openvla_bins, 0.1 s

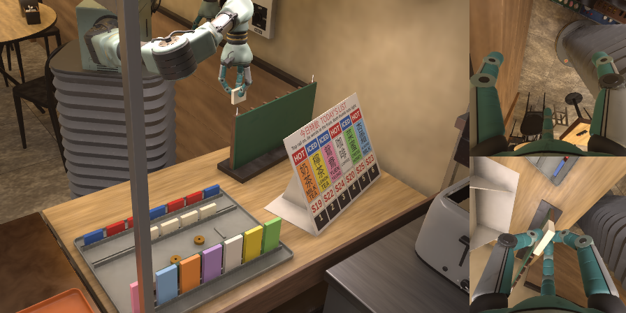R 5 -197 1525, -1 87 48, -69 -35 63, 11, tips 0 -17 146, 10 8 145, -9 7 145. L -98 -456 1967, -5 84 54, -9 54 -84, 142, tips 0 82 147, 71 -41 147, -71 -41 147. Base. Camera 974, 5 -84 -54

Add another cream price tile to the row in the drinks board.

140 123 142 128 127 127 0 128 128 128 128 128 128 128 128 128 128 128 128 128 128 128 255 128 128 128 128 128 128 128 128 128 128 128 128
